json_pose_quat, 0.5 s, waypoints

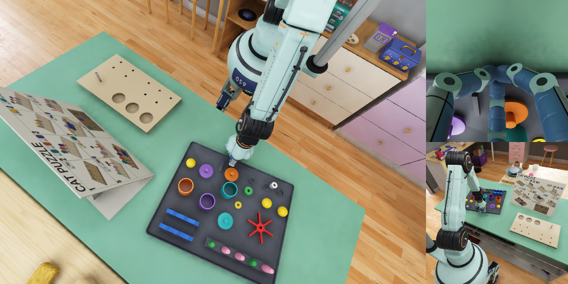R 392 153 20, 1 1 -100, 29 96 1, 0, tips 0 -7 146, 6 2 145, -9 6 147. Base. Camera 697 154 688, -41 -13 -90, -57 81 14
{"arm": {"position": [0.392, 0.153, 0.020], "rotation": [0.004, 0.147, 0.989, 0.003], "gripper": 0.000, "thumb": [0.000, -0.007, 0.146], "index": [0.006, 0.002, 0.145], "middle": [-0.009, 0.006, 0.147]}, "base": [0.000, 0.000, 0.000]}

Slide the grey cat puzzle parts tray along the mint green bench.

{"arm": {"position": [0.345, 0.125, 0.020], "rotation": [0.002, 0.151, 0.989, 0.003], "gripper": 0.008, "thumb": [0.000, 0.007, 0.138], "index": [-0.011, -0.007, 0.133], "middle": [0.011, -0.006, 0.133]}, "base": [-0.001, 0.000, 0.000]}
